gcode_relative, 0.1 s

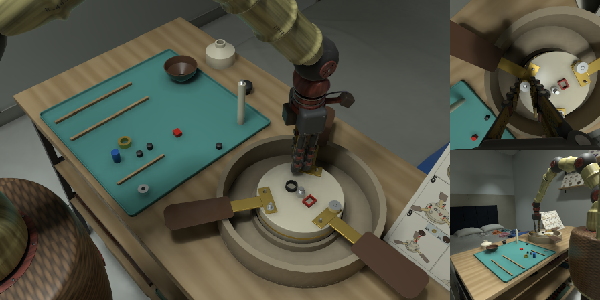R 667 -108 99, 0 0 -100, -44 -90 0, 23. Base. Camera 135 -542 868, 40 54 -74, 79 -61 -1

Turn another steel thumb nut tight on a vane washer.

G91 G1 X0.0 Y0.0 Z0.0 A-0.3 B0.2 C-12.5 S0.4
